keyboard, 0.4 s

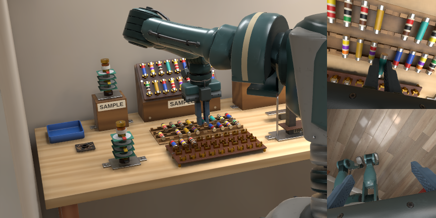R 755 360 1093, 0 100 0, 87 0 -49, 110. L 80 600 1549, 1 100 0, 96 -1 27, 11. Base. Camera 648, -2 34 94, 100 7 0

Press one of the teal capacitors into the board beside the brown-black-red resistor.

L> a2 r7 s35 x11
